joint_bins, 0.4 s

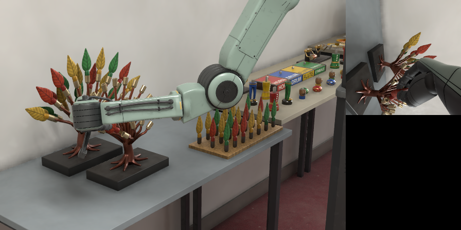R joints -43 23 65 -72 -100 30, 576 153 214, -9 -87 -49, 97 -19 16, 0, tips 20 45 148, 31 63 150, 8 64 150, -13 51 68. Torso joints 751. Camera -335 1429 780, 45 -83 -33, -88 -47 -1

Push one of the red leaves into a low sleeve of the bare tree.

129 126 126 125 130 133 0 128 128 128 128 128 128 128 128 128 128 128 128 128
